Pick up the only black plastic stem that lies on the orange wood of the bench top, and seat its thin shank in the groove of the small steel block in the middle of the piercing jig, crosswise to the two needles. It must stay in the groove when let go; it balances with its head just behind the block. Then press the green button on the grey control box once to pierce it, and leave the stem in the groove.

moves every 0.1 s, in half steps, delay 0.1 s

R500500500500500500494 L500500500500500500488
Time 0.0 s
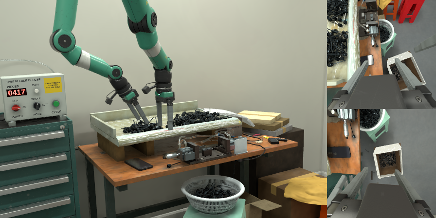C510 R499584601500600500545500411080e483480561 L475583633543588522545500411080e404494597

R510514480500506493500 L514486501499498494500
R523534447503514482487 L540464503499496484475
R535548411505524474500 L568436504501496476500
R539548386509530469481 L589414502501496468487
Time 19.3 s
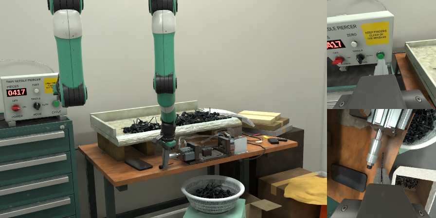C510 R498643653489596525564526427003e501538597 L377558658459542581589500545000e422539551

R538444466504516501500
R534440476508534503500
R530444487511550506500
R529448502513562510500
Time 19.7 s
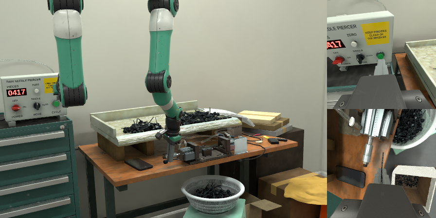C510 R504634648491595528555528422003e494536588 L377558658459542581589500545000e422539551

R531450509514568511500
R537448518514568511500
R542444524517568511500
R552442534517568511500
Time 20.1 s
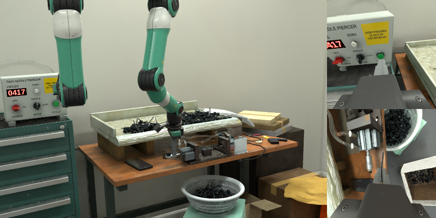C510 R509626649498593537522537410003e488533583 L377558658459542581589500545000e422539551

R560442543519568512500
R572446557517568511500
R584450572516566512500
R593462586513564513500
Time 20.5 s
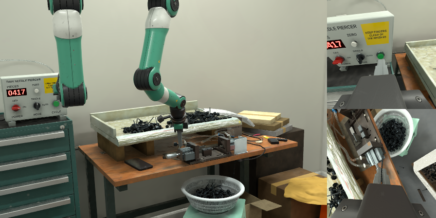C510 R518617656507589545486546412003e484532583 L377558658459542581589500545000e422539551

R597476594510560513500
R592492598507554513500
R584506597503550512500
R578520600499548517500
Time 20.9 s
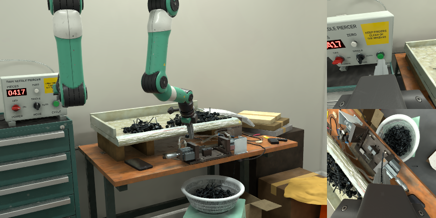C510 R533614671516587547456548424003e491536593 L377558658459542581589500545000e422539551

R572532600495550519500
R562544597493554522500
R552550587490556523500
R535552567489554524500
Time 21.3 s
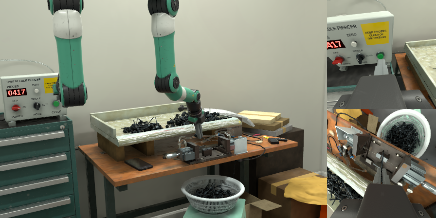C510 R544619686518590540432541439003e503539611 L377558658460542581589500545000e422539551

R522550547487550523500
R509542524490542520500
R501534511491532516500
R499520504496520509500
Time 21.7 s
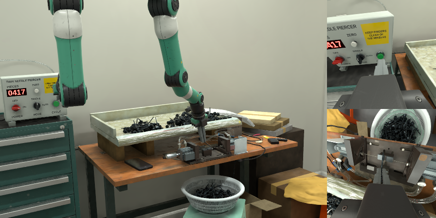C510 R548627694517594530414529458003e513536630 L377558658459542581589500545000e422539551

hold
R500504500
hold
hold
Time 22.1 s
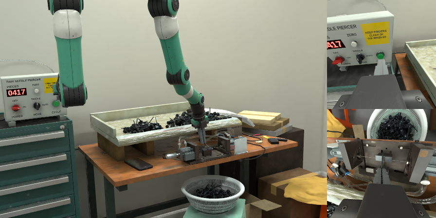C510 R548629694516595527411525463003e515534634 L377558658459542581589500545000e422539551

hold
R500508500499500502509
R500516500
R502520501
R502520501500500500509
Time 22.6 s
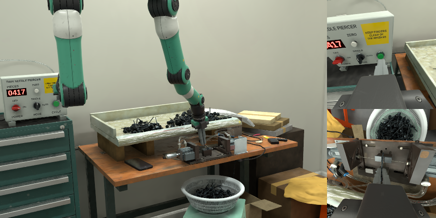C510 R548630694515595527411525463004e516533635 L377558658459542581589500545000e422539551

R500516500
R500512500
R500508500
hold
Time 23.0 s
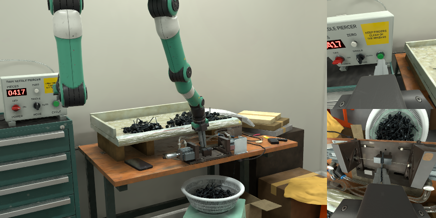C510 R548633694515595527411525463004e518532639 L377558658459542581589500545000e422539551

hold
R500502500500500500509
hold
hold
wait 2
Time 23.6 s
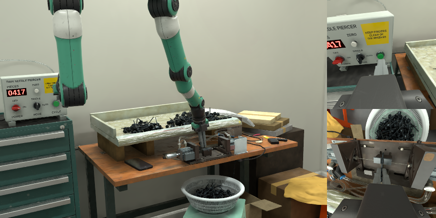C510 R548633694515595527411525463004e518531640 L377558658459542581589500545000e422539551

hold
R500500500500500500512
hold
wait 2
R498496499
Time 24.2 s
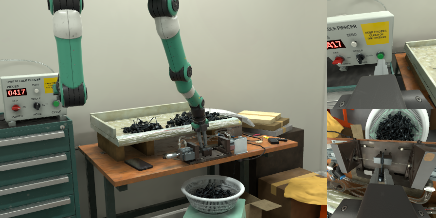C510 R548633694515595527411525463016e518531640 L377558658459542581589500545000e422539551

R498486499
R498470496504500498500
R497456490509500494500
R498444483517500491500
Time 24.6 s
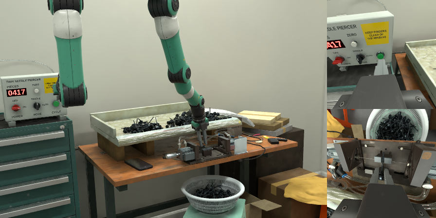C510 R548631694516595528411526463016e517533637 L377558658459542581589500545000e422539551

R499438474527500485500
R501436466536500480522
R504438455541500479500
R502444451541500479540
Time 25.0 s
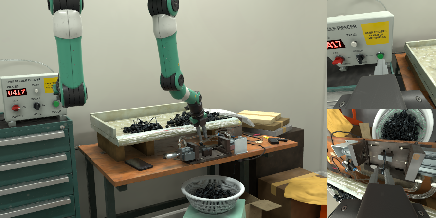C510 R548621690523588541413538467026e508538621 L377558658459542581589500545000e422539551

R504450452537500481527
R502462461528500483500
R504476475519500489500
hold
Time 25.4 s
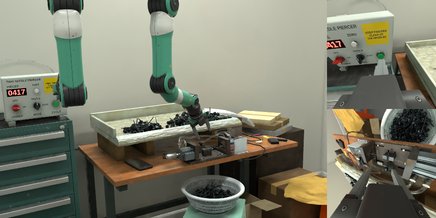C510 R548614683531577556418551475060e498539605 L377558658459542581589500545000e422539551

R502496497
hold
hold
L490526513
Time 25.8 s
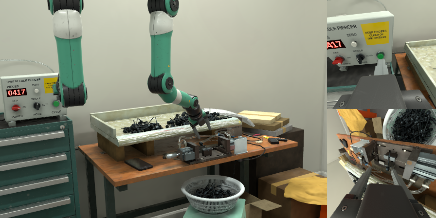C510 R548613682532575558419553477060e496539602 L377558658459542581589500545000e422539551

L481548525
L474560538
L474552541
L476536537
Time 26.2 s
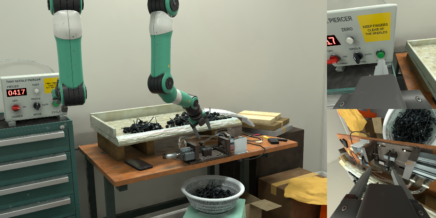C510 R548613682532574558419553477060e496539602 L374564662459542581589500545000e421539554

L480520533
L484510528
L489504521
L491502518
